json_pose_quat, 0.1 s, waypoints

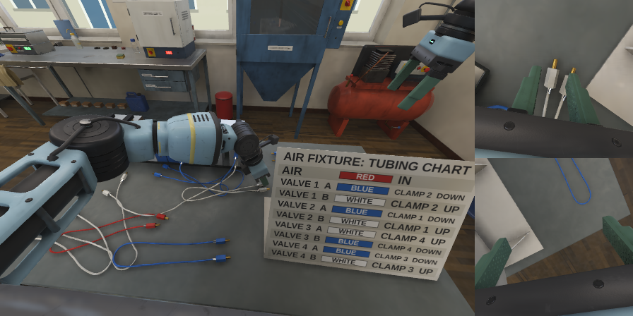R 621 -363 1190, 6 17 -98, 95 -31 0, 110. L 557 -50 902, 14 -35 -93, -93 -37 0, 31. Base. Head 5 44. Camera 169 7 1370, 72 6 -69, 9 -100 0
{"right": {"position": [0.621, -0.363, 1.190], "rotation": [0.052, -0.804, -0.587, -0.073], "gripper": 0.110}, "left": {"position": [0.557, -0.050, 0.902], "rotation": [0.108, 0.811, -0.553, 0.160], "gripper": 0.031}, "base": [0.000, 0.000, 0.000], "head": [0.087, 0.768]}

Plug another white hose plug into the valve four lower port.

{"left": {"position": [0.557, -0.052, 0.894], "rotation": [0.110, 0.811, -0.552, 0.160]}, "base": [-0.001, 0.000, 0.000], "head": [0.105, 0.755]}
